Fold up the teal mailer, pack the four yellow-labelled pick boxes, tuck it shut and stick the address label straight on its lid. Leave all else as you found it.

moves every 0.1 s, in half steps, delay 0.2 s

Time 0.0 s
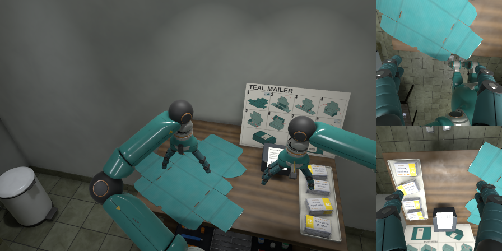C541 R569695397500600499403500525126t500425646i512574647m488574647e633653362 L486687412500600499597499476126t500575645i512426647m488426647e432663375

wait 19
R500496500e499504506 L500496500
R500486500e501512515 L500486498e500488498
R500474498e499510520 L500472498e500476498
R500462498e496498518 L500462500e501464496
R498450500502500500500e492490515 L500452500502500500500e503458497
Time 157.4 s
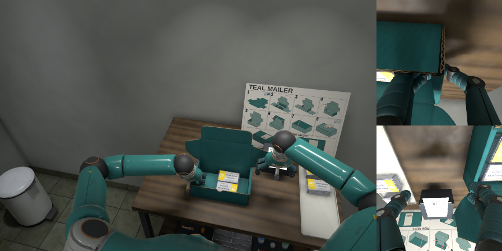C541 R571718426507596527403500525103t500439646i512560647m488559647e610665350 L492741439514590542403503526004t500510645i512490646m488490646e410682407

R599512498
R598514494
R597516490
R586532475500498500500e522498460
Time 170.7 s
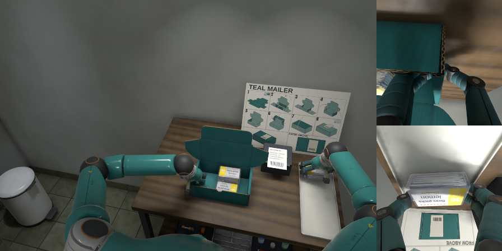C541 R618738446504591541401500510084t500448646i512549646m488549646e610674348 L492741439514590542403503526004t500510645i512490646m488490646e410682407

R445432491500520500500
R435444479500518500500e511464490
R427464462
R422482449
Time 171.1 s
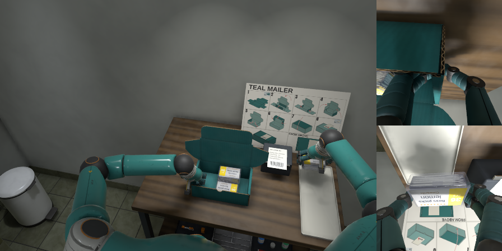C541 R610725445508591540402500521083t500448646i512549646m488549646e612669347 L492741439514590542403503526004t500510645i512490646m488490646e410682407

R421494443
R419492444
R414492455
R409494467
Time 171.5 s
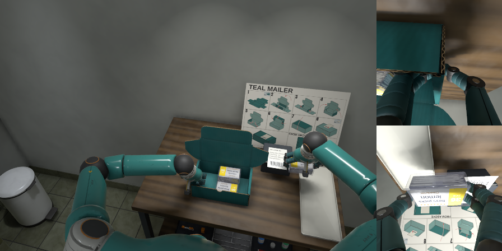C541 R594719435511591540403500525083t500448646i512549646m488549646e615665342 L492741439514590542403503526004t500510645i512490646m488490646e410682407

R403494477
R401494483e474500541
R400494487e466500548
R400494489e462504551
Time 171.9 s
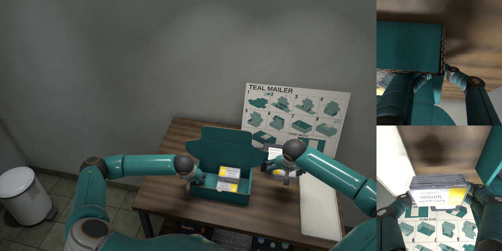C541 R574718427511591540403500525083t500448646i512549646m488549646e614665344 L492741439514590542403503526004t500510645i512490646m488490646e410682407

R401496493
R402504500
R400502506500500502500
R400502506
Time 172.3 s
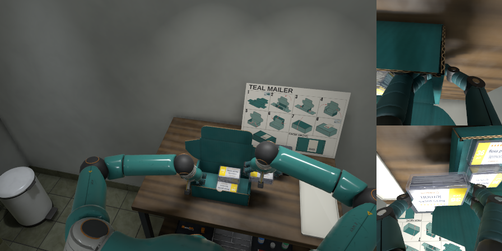C541 R553717424510591540403500525083t500448646i512549646m488549646e606666355 L492741439514590542403503526004t500510645i512490646m488490646e410682407

R400502506
R407504503
R442502501
hold
